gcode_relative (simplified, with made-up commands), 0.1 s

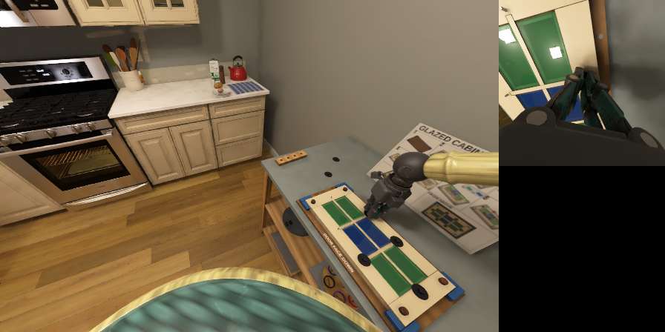R 608 -307 62, 0 0 -100, 21 -98 0, 8. Base. Camera 129 26 619, 69 23 -68, 32 -95 0

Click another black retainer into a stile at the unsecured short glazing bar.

G91 G1 X-0.1 Y0.1 Z-0.8 A0.0 B0.0 C0.0 S0.0
